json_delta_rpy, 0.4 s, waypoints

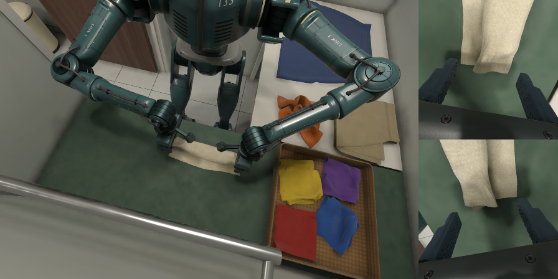R 405 -58 849, 0 0 -100, 99 -13 0, 74. L 434 202 848, -1 0 -100, -99 13 1, 76. Base. Camera 638 89 1530, -36 -2 -93, -17 99 5

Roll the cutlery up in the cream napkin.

{"right": {"position": {"x": -0.2, "y": -0.2, "z": -0.2}, "rotation": {"roll": -0.1, "pitch": 0.2, "yaw": 0.1}, "grip": 0.70}, "left": {"position": {"x": -0.3, "y": -0.1, "z": -0.7}, "rotation": {"roll": 0.0, "pitch": 0.3, "yaw": 0.0}}, "base": {"forward": 0.0, "left": -0.1, "turn_left": 0.0}}
